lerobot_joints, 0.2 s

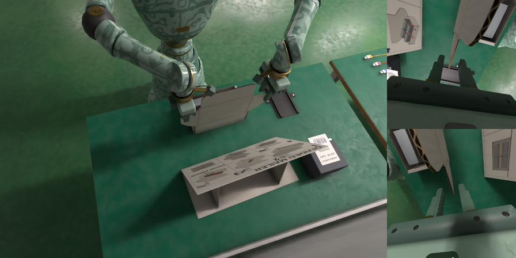R joints 97 17 -96 62 -117 100 -77, 594 -111 996, 1 4 -100, 100 3 1, 30. L joints 98 29 -98 71 -114 97 -77, 584 194 992, 1 -5 -100, -100 -4 -1, 30. Torso joints 348. Base. Camera 989 -214 1737, -40 14 -90, 28 96 3
{"right_j1.pos": 96.8, "right_j2.pos": 16.5, "right_j3.pos": -95.7, "right_j4.pos": 61.8, "right_j5.pos": -116.5, "right_j6.pos": 99.9, "right_j7.pos": -77.5, "right_grip.pos": 27, "left_j1.pos": 98.0, "left_j2.pos": 29.4, "left_j3.pos": -98.2, "left_j4.pos": 70.7, "left_j5.pos": -114.3, "left_j6.pos": 97.5, "left_j7.pos": -76.5, "left_grip.pos": 27, "t1.pos": 347.6, "forward.pos": 0.0, "left.pos": 0.0, "turn_left.pos": 0.0}

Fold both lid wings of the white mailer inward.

{"right_j1.pos": 95.9, "right_j2.pos": 16.4, "right_j3.pos": -96.0, "right_j4.pos": 62.1, "right_j5.pos": -117.1, "right_j6.pos": 98.8, "right_j7.pos": -76.3, "right_grip.pos": 27, "left_j1.pos": 97.0, "left_j2.pos": 28.9, "left_j3.pos": -98.5, "left_j4.pos": 70.3, "left_j5.pos": -114.8, "left_j6.pos": 96.6, "left_j7.pos": -76.0, "left_grip.pos": 27, "t1.pos": 347.6, "forward.pos": 0.1, "left.pos": 0.0, "turn_left.pos": 0.0}
